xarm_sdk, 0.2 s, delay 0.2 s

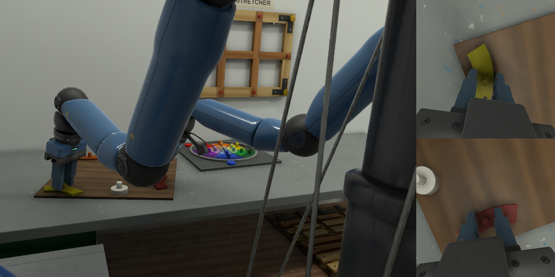R 549 176 35, 20 34 -92, 87 -50 0, 28. L 553 432 32, 15 15 -98, 71 -70 0, 28. Base. Camera -425 405 409, 90 -35 -26, -35 -94 4
right.set_servo_cartesian([548.5, 176.5, 35.1, 179.9, -23.0, 60.2])
right.set_gripper_position(256)
left.set_servo_cartesian([553.3, 431.7, 32.4, 180.0, -11.9, 45.3])
left.set_gripper_position(255)
base.move(0.0, 0.0, 0.0)

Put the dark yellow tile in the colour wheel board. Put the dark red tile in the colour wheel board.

right.set_servo_cartesian([548.9, 176.6, 34.7, 179.9, -23.0, 60.2])
right.set_gripper_position(3)
left.set_servo_cartesian([553.3, 431.8, 32.4, 180.0, -12.0, 45.3])
left.set_gripper_position(0)
base.move(0.1, 0.0, 0.0)
